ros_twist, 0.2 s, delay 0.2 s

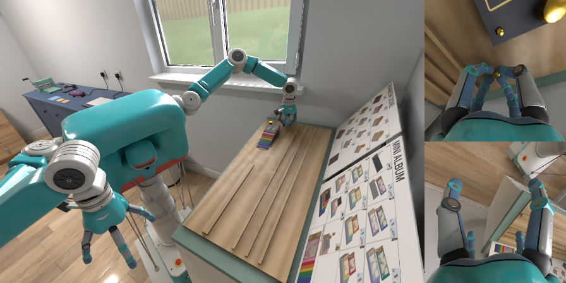R 456 -162 208, -1 -1 -100, 0 100 -1, 126, tips 0 -73 123, 72 0 123, 0 72 123, -72 0 123. L 254 732 32, -1 1 -100, -74 -67 0, 10, tips 0 12 122, 12 0 122, 0 -12 122, -12 0 122. Base. Camera 814 -109 611, -70 44 -56, 60 79 -13

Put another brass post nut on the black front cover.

right_twist: {linear: {x: 0.000, y: 0.000, z: 0.000}, angular: {x: 0.00, y: 0.00, z: 0.00}}
right_gripper: {position: 0.126}
right_thumb: {thumb_x: 0.000, thumb_y: 0.000, thumb_z: 0.000}
right_index: {index_x: 0.000, index_y: 0.000, index_z: 0.000}
right_middle: {middle_x: 0.000, middle_y: 0.000, middle_z: 0.000}
right_ring: {ring_x: 0.000, ring_y: 0.000, ring_z: 0.000}
left_twist: {linear: {x: -0.009, y: -0.030, z: 0.093}, angular: {x: 0.02, y: 0.04, z: 1.83}}
left_gripper: {position: 0.000}
left_thumb: {thumb_x: 0.000, thumb_y: 0.000, thumb_z: 0.005}
left_index: {index_x: 0.000, index_y: 0.000, index_z: 0.005}
left_middle: {middle_x: 0.000, middle_y: 0.000, middle_z: 0.000}
left_ring: {ring_x: 0.000, ring_y: 0.000, ring_z: 0.000}
cmd_vel: {linear: {x: 0.000, y: 0.000}, angular: {z: 0.00}}
